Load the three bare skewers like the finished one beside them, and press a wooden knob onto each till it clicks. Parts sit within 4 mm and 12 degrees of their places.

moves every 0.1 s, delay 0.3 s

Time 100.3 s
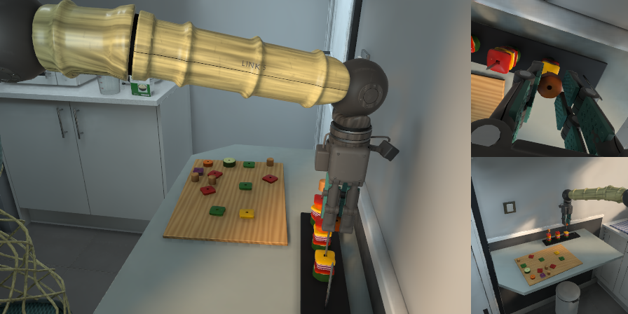C525 R547596384500600500485500401027e429518369

R499507501
R500510501
R500514501
R499521500e502511497
R499526500e502514496
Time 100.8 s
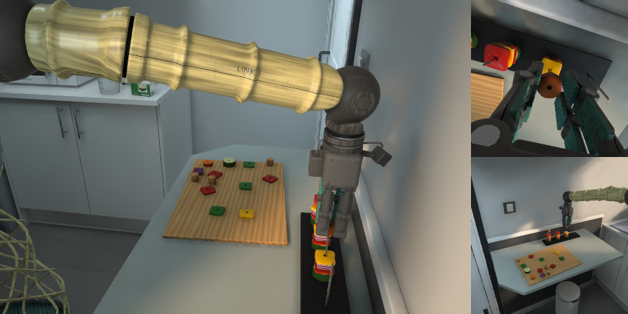C525 R545599384500600500485500401027e428517367

R500524500
R500518501
R499508501
R499501501
hold
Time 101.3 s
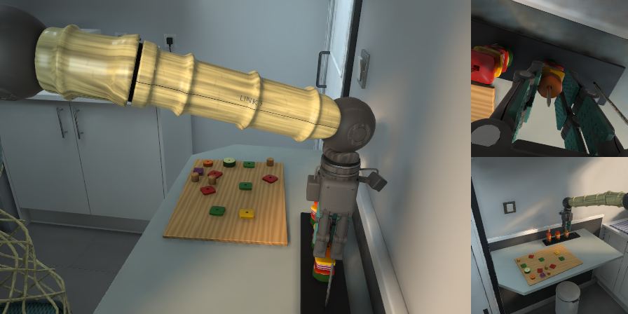C525 R545611384500600500485500401027e429523366

hold
R499499501500500500512
R499499501
hold
hold
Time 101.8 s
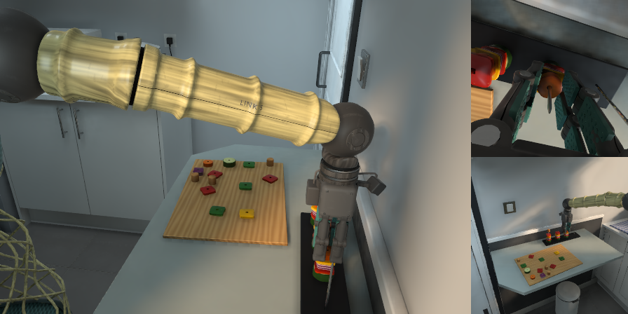C525 R545613384500600500485500401027e430524367

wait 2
R499492500
R500483501
R499469502
R498458506500500500507
R496456516500502500500e494479503
